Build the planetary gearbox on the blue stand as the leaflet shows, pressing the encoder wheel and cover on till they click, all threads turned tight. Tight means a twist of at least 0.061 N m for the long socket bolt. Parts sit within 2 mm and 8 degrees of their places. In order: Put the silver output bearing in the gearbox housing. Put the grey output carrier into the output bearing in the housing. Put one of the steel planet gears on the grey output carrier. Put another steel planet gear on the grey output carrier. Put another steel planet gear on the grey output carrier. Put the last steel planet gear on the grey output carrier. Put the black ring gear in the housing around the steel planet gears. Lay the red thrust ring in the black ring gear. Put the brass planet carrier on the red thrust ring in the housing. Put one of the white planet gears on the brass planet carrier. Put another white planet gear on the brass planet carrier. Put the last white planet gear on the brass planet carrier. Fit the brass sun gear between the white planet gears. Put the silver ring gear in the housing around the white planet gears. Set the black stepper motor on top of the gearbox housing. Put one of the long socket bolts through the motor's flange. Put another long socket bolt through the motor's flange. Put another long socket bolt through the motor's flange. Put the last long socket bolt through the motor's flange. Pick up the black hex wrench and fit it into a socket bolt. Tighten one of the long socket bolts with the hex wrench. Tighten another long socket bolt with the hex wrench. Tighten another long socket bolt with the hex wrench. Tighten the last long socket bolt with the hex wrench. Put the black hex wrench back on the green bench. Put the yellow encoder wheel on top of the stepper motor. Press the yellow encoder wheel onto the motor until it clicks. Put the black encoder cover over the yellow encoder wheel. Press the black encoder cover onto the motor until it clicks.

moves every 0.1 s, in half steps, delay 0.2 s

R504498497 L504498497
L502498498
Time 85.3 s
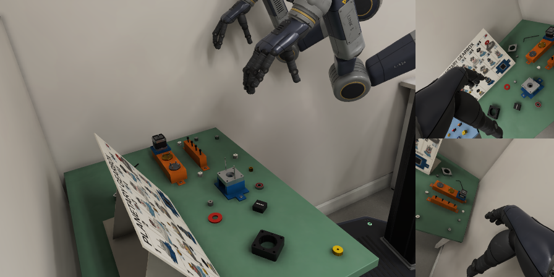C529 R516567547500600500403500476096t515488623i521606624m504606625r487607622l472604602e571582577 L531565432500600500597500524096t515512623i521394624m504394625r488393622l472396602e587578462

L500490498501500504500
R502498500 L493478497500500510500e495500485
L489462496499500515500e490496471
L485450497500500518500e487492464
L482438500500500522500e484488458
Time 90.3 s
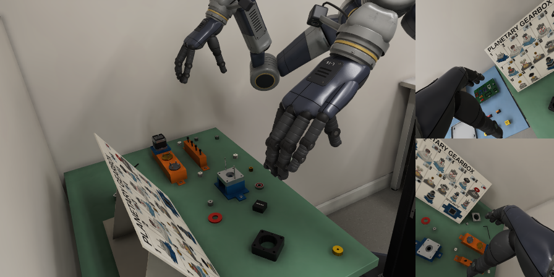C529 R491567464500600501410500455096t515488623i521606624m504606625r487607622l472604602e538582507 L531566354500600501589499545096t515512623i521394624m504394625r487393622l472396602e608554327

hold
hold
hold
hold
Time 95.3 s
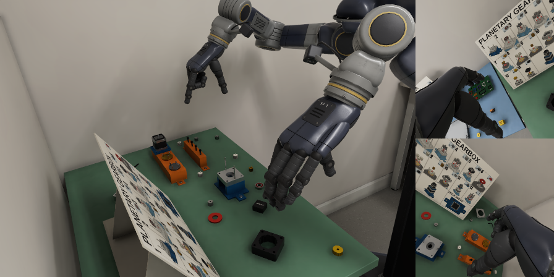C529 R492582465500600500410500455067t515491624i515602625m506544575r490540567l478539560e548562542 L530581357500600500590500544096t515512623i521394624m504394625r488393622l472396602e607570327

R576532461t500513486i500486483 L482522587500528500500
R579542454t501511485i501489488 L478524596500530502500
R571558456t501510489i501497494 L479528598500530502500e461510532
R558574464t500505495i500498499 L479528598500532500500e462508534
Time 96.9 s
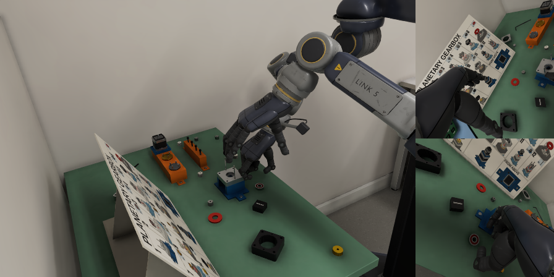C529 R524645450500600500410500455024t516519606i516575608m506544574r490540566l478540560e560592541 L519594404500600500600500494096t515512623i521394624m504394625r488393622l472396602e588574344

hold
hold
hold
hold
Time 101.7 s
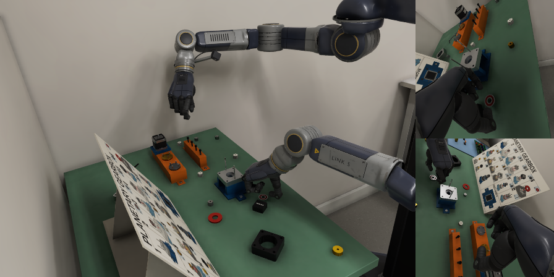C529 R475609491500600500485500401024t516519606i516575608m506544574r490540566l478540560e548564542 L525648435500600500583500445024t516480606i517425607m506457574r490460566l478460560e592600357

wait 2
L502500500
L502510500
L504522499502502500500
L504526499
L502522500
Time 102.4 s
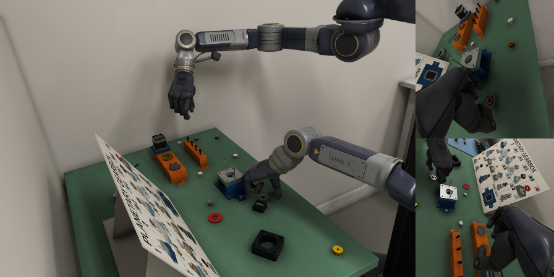C529 R475610491500600500485500401024t516519606i516575608m506544574r490540566l478540560e548564542 L525649435500600500583500445024t516480606i517425607m506457574r490460566l478460560e593600357

L504512499
hold
hold
hold
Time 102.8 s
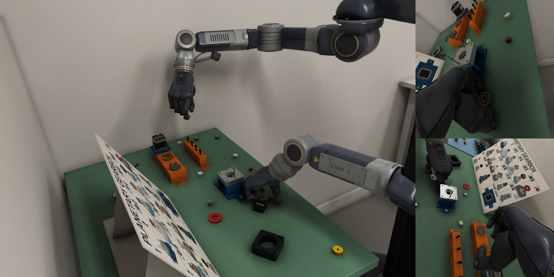C529 R475610491500600500485500401024t516519606i516575608m506544574r490540566l478540560e548564542 L525654435500600501583500444024t516480606i517425607m506457574r490460566l478460560e594602357

Lt500496500i500504500
hold
L502500500i501504500
Li501504501
L502500500t501498500i501504501
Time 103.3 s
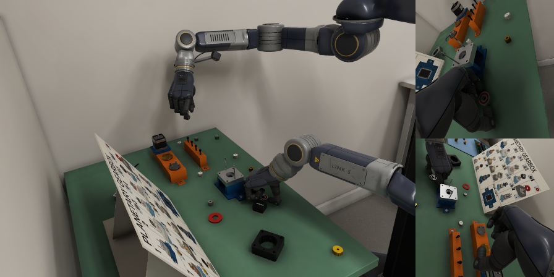C529 R475610491500600500485500401024t516519606i516575608m506544574r490540566l478540560e548564542 L525654435500600501583500444020t516477606i517429607m506457574r490460566l478460560e594602357

Lt501498500i500504501
Lt501497500i500504500
Lt500497500i500504500
Lt500497500i500504500
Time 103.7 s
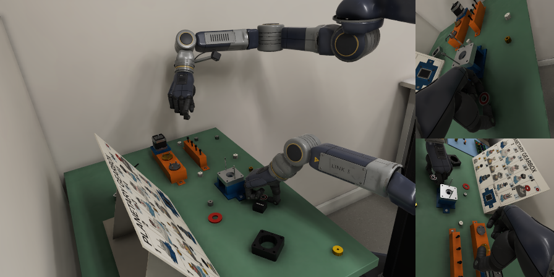C529 R475610491500600500485500401024t516519606i516575608m506544574r490540566l478540560e548564542 L525654435500600501583500444015t517475606i518433607m506457574r490460566l478460560e594602357

Lt500497500i500502501
Lt500500499i500501500
Lt500498499i500503499m500500497r500500497l501500498
hold
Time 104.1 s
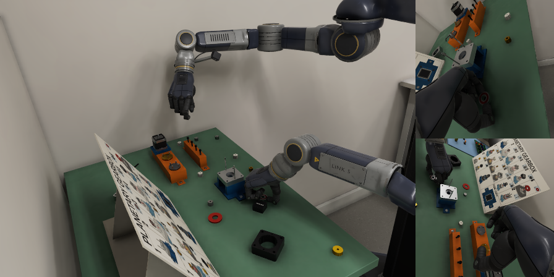C529 R475610491500600500485500401024t516519606i516575608m506544574r490540566l478540560e548564542 L525654435500600501583500444011t517472606i518436608m506457574r490460566l478460560e594602357

Lt501497499i501504499m500500497r500500497l501500497
Lt500497499m500500497r500500497
Lm500500497r500500497l500500498
Lm500500497r500500497l500500498
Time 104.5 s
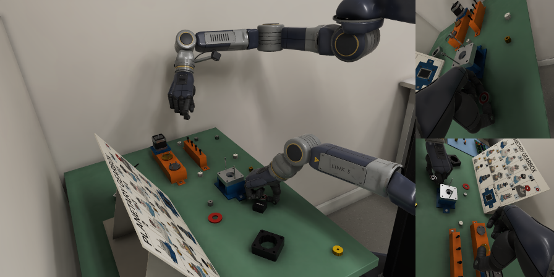C529 R475610491500600500485500401024t516519606i516575608m506544574r490540566l478540560e548564542 L525654435500600501583500444010t518471606i518436607m506457571r490460563l479460557e594602357

L502492500m500500497r500500497l500500498
L502478500
L500454500500498502500m500499498r499499498l500499498e489476494
L500428500500496502500
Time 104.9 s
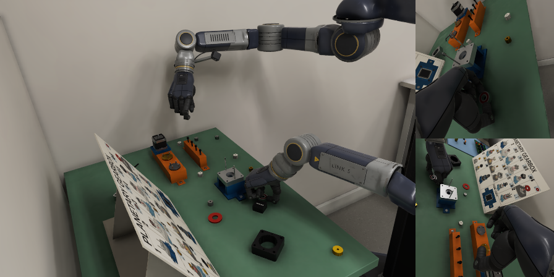C529 R475610491500600500485500401024t516519606i516575608m506544574r490540566l478540560e548564542 L525653435500600500583500444010t518471606i518436608m506456567r491460559l479460554e594602357

L493410505500494500500
L482400514500494498500i501505498m500500499r500498499l500499499
L463410528500494500500
L439436545500494500500e443446554
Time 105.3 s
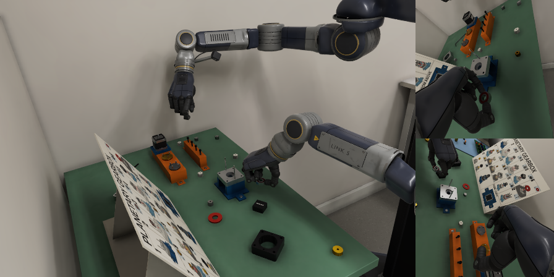C529 R475609491500600500485500401024t516519606i516575608m506544574r490540566l478540560e548563542 L523637436500600501585500447010t518471606i518436608m506455565r490459558l478459553e590596356

L425466555e447452572
L421492556500496500500e457466582
L441514542500496502500
L473534520
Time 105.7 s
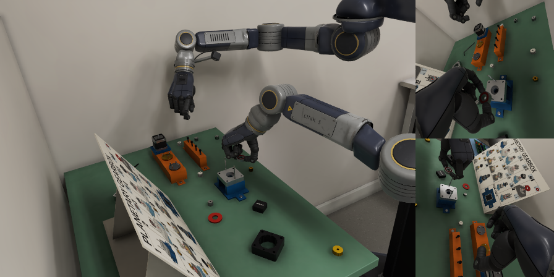C529 R475609491500600500485500401024t516519606i516575608m506544574r490540566l478540560e548563542 L509625446501600500587499450010t518471606i518436608m506456564r490457557l478458552e579585367

L494542501502498502500
L501544496
L502540498
L504534499
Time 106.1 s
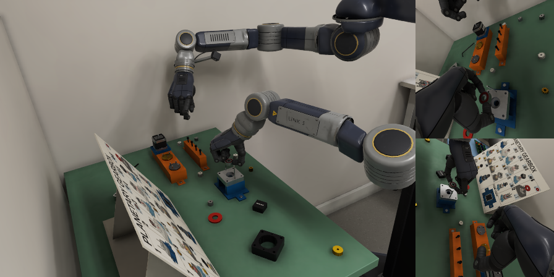C529 R475609491500600500485500401024t516519606i516575608m506544574r490540566l478540560e549563542 L503633450501600501588500452010t518471606i518436608m506456564r490457557l478458552e576585376

L504524499498500502500
hold
hold
hold
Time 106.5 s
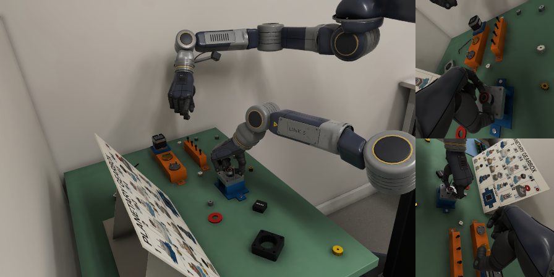C529 R475610491500600500485500401024t516519606i516575608m506544574r490540566l478540560e549563542 L503639450500600500588500452010t518471606i518436608m506456564r490457557l478458552e578589377

hold
L504506499501500504500
L506512499499500506500
L506510499499500506500
L504504499
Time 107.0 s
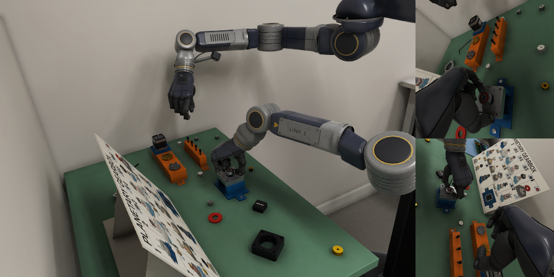C529 R475610491500600500485500401024t516519606i516575608m506544574r490540566l478540560e549563542 L503640450499600501588501452010t518471606i518436608m506456564r490457557l478458552e578589377

L502502500
hold
hold
Lt500499500i500503499
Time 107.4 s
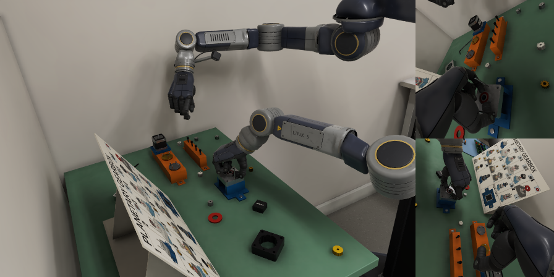C529 R475609491500600500485500401024t516519606i516575608m506544574r490540566l478540560e548563542 L504641450496600500588504452010t518471606i518436608m506456564r490457557l478458552e579591376

Lt501500500i500501500
Lt500502500i500498500
Lt500503500i500497500
Lt499505501i500496500
Li499496500
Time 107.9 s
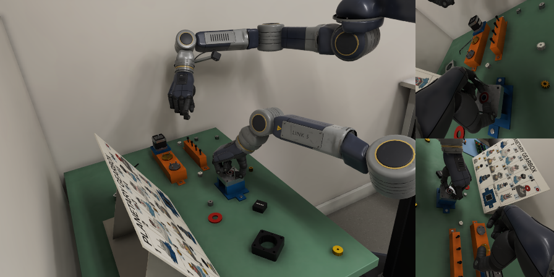C529 R475610491500600500485500401024t516519606i516575608m506544574r490540566l478540560e548563542 L503641450496600500587504452011t518471606i518435608m506456564r490457557l478458552e579591376

Lt499504500
Lt500504500i500498500
hold
hold
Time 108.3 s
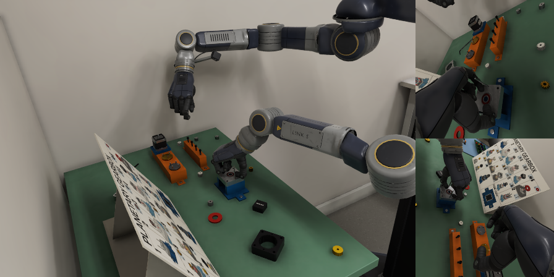C529 R475610491500600500485500401024t516519606i516575608m506544574r490540566l478540560e548563542 L503641450496600500587504452017t517475606i517431608m506456564r490457557l478458552e579591376

Lt500502501
Lt499501501i499501500m500501510r500502509l501503507
Lt500498500i500503499m500501508r500502508l501502506
R499504494500502500500t500497500i500503500 L504494499t500495499i500506498m500500503r500501503l501501502
R493516487500504500500 L504484497t500494499m500500497r500500497l501500498e493486497
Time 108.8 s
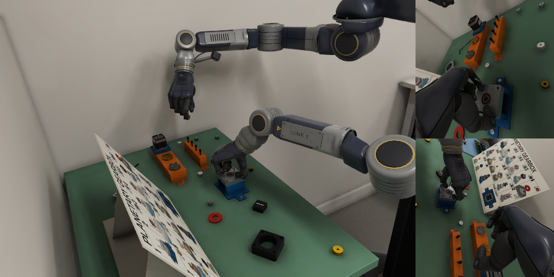C529 R475610491500600500485500401024t516519606i516575608m506544574r490540566l478540560e548563542 L503641450496600500588504452018t517477605i518430607m506456567r490458559l478459554e579591376

R483532475500506500500 L502472498t500501501i499497501m500500503r500500502l500500502
R472550461500508500500 L502466500r500500502l500500502
R466562454500510500500e466526462 L502468500r500500502l500500502
R479542467500508500500 L502478498r500500501l500500501
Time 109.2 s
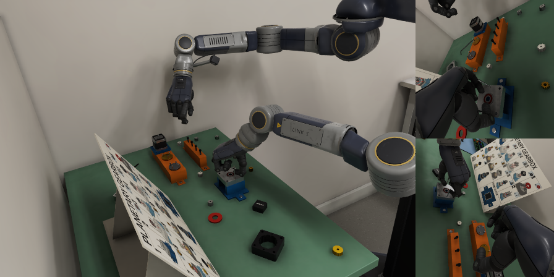C529 R473613489500600500483500402028t516517607i516577608m506544574r490540566l478540560e547565540 L504638450496600500588503452011t517472605i518435606m506457571r490460563l479461556e578589375

R496512489500504502500
Lr500500501l500500501
hold
hold
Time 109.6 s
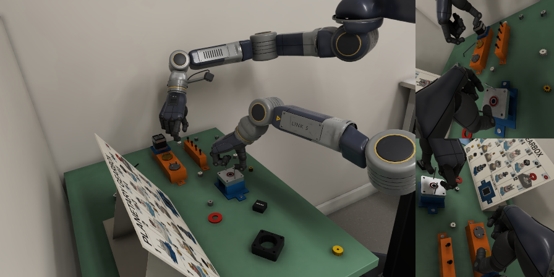C529 R468623482501600500478500403029t516517607i516577608m506544574r490540566l478540560e543569535 L503634450496600500588503452017t517476606i517430607m506457575r490460565l479461559e577587375

R502498498
R501502496 L502496500
R496508493500502500500 L504484499
R491520483500504500500 L504474499
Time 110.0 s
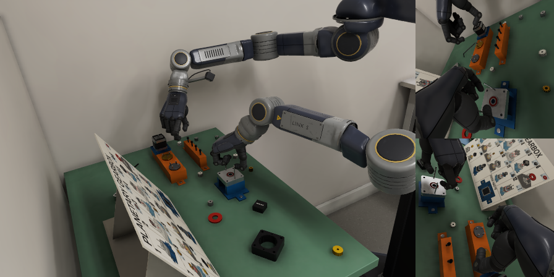C529 R468622482500600500477500403029t516517607i516577608m506544574r490540566l478540560e543569535 L503634450496600500588503452017t517476606i517430607m506457575r490460566l479461559e577587375

R482536473500506500500 L502470498
R477548464500508500500 L502470498
R472550463500510500500 L502468498
R475544466500510502500 L505468493
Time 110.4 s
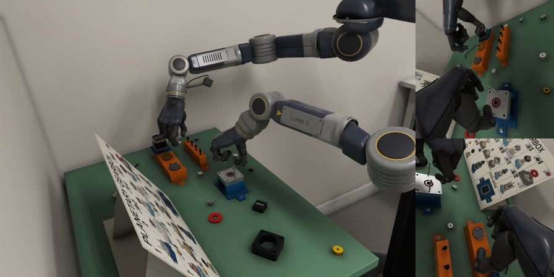C529 R465627479500600500475500403029t516517607i516577608m506544574r490540566l478540560e541571532 L504630450496600501588504452017t517476606i517430607m506457575r490460566l479461559e577585375

R483530475500506502500 L511472482
R493518483e488504478 L515474464
R498506492500502502500 L523474440500500498500
L529474421e524498434
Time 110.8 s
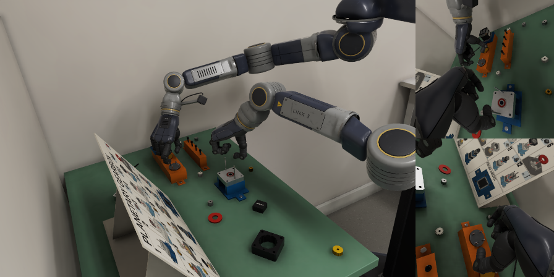C529 R460637472501600500469500405029t516517607i516577608m506544574r490540566l478540560e536576524 L504624448496600500588504452017t517476606i517430607m506457575r490460566l479461559e576583373

L533474408500500498500e530498427
L532472404499500496500e537498428
L534472402e542500433
L532472404e543500439
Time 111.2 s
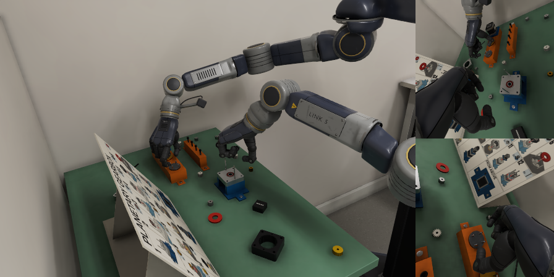C529 R459638471500600500468500405029t516517607i516578608m506544574r490540566l478540560e536576524 L509618432497600500588503452017t517476606i517430607m506457575r490460566l479461559e582583359

L532474412499500496500e542500445
L528476423e536498456
L520482445e527498470
L514490467e515498485
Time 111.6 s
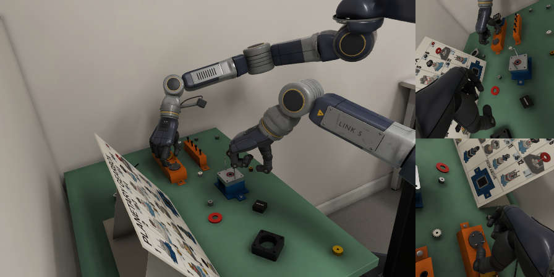C529 R459638471500600500468500405029t516517607i516578608m506544574r490540566l478540560e536576524 L516612412499600500588501452017t517476606i517430607m506457575r490460566l479461559e592584345

L507496484
hold
hold
hold
